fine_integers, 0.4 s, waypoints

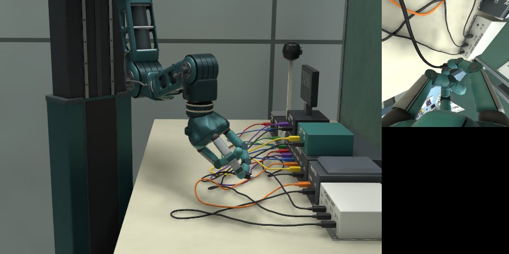R 498 -39 109, 60 24 -76, 71 29 65, 20, tips 0 29 106, 12 7 151, -11 6 150. Base. Camera 1230 -909 480, -69 68 -23, 70 71 1
49818,-3885,10939,14701,21884,7999,2049,0,2937,10558,1190,687,15066,-1085,626,14957,0,0,0

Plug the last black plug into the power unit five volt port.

56827,8464,7344,10580,25216,9460,564,0,2928,10565,-292,-203,14154,327,-202,14103,4,0,7
